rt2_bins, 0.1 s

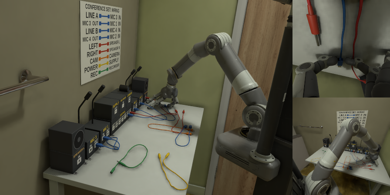R 735 -54 6, 32 -13 -94, 44 90 3, 19, tips 0 -22 158, 30 126 156, 0 20 160, -30 124 157. Camera -430 1059 574, 74 -60 -30, -61 -79 7

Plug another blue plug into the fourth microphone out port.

0 128 128 128 128 128 128 236 128 128 128 128 128 128 128 128 128 128 128 128
